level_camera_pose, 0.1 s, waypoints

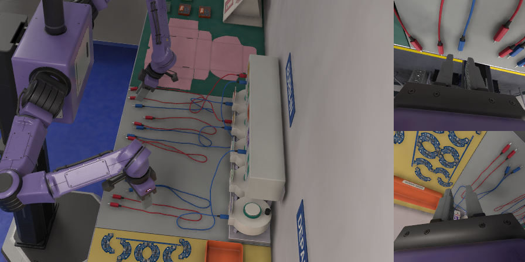R -34 1297 1030, 14 98 10, -59 0 81, 26. L -89 1466 1683, -41 91 -1, 2 0 -100, 26. Base. Camera 2329, 6 70 71, 100 -9 0
R491824508514598510441500581026 L478866671459591499502500400026 B500500500

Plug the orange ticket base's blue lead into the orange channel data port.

R491824508515598511442500581026 L478867671456590500502500400023
